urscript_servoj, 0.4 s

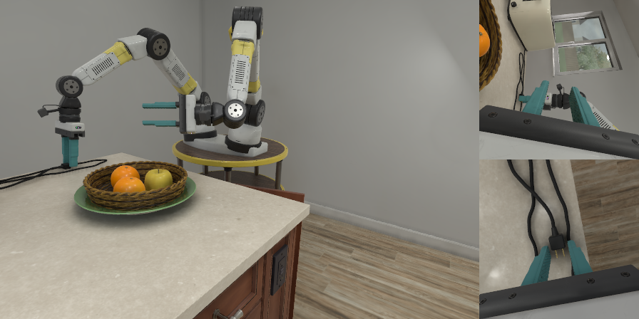R joints -21 46 -35 83 21 51 163, 709 -181 935, 11 0 -99, 0 -100 0, 33. L joints 13 25 -15 123 101 81 99, 629 151 1129, 66 -75 -1, -23 -22 95, 39. Camera 1216 894 1258, -79 -54 -28, -57 82 3
servoj([-0.3607, 0.8051, -0.6181, 1.4506, 0.3641, 0.8872, 2.8447]) # right
rq_move(178) # right
servoj([0.2296, 0.4357, -0.2702, 2.1507, 1.7672, 1.4192, 1.7244]) # left
rq_move(165) # left

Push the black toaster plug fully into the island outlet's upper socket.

servoj([-0.3609, 0.8056, -0.6184, 1.4487, 0.3636, 0.8892, 2.8456]) # right
rq_move(255) # right
